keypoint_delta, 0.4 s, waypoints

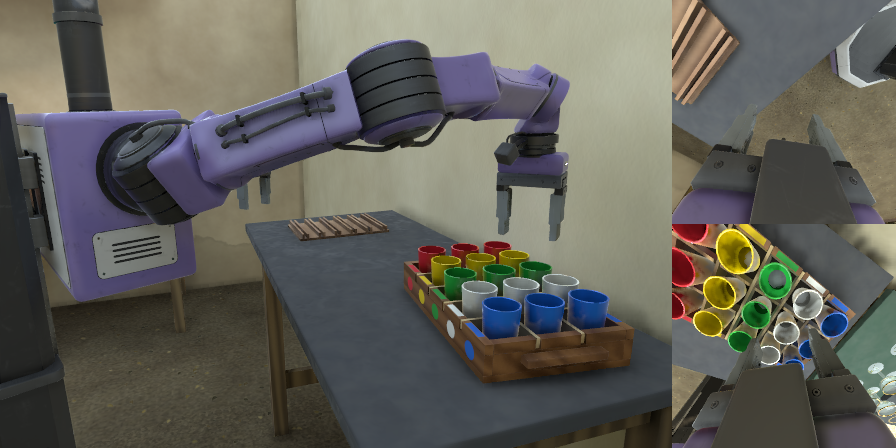R 307 201 749, 2 100 2, 81 -1 -58, 68. L -234 255 1312, 0 100 0, -58 0 -82, 74. Base. Camera 384, -1 24 97, 100 3 0

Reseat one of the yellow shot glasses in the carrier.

R498498380495500496495501496 L500500500500500500500500500 B500500500
